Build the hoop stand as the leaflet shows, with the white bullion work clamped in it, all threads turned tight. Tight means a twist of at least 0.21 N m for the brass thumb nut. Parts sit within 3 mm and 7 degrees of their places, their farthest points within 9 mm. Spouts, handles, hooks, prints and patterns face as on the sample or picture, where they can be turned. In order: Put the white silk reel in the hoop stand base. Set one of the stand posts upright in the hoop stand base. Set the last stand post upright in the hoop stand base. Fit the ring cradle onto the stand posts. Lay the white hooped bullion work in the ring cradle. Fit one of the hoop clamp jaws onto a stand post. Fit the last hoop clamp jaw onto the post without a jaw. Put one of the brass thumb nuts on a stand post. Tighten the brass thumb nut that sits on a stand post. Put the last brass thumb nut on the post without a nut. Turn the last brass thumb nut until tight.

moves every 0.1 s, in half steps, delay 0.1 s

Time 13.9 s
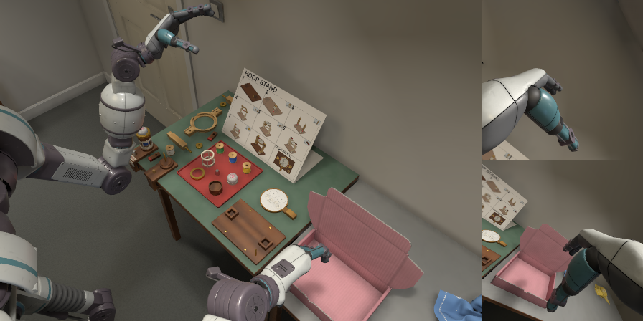C549 R531707341532594515569466564119t521486652i530630654m506630654e445676213 L468634495595487471477535409119t521513652i530370654m506370654e375760464

hold
R500500500
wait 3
Li501500500
Li502500500m501500500
Li503500500m502500500
Lm503500500
hold
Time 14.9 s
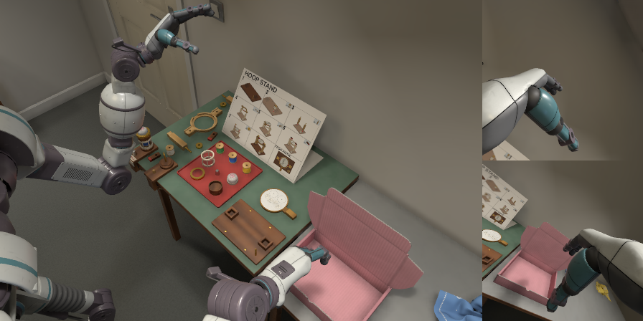C549 R531708341531594515570467564119t521486652i530630654m506630654e445676213 L468634495595487471477535409119t521514652i532371654m507370654e375760464

hold
Li501500500
hold
Rt500502501i500498501m500498500 L498504501t500498501i500505501m500502500
Rt500505501i500494501m500494500 L492516503502502503500t500495501i500509501m500506500
Rt500509501i500491501m500491500 L485532507503506508500t500491501i500511500m500509500
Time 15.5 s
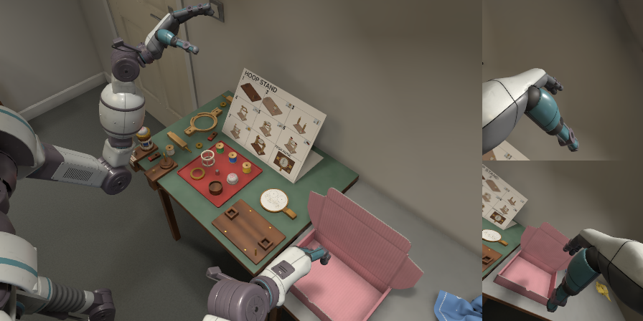C549 R531708341531594515570467564119t521487652i530629654m506630654e445676213 L468634495595487471477535409119t521513652i534372654m509370654e375760464

Rt500510501i500490500m500489500 L476546511505508514500t500489501i500510500m500511500
Rt500511500i500491500m500489500 L471556515509512518500t500488501i500510500m500511500
Rt500511500i500490500m500489500 L471562515514516525500i500510500m500511500
Rt500511500i500490500m500489500 L472566516516518528500i500511500m500511500
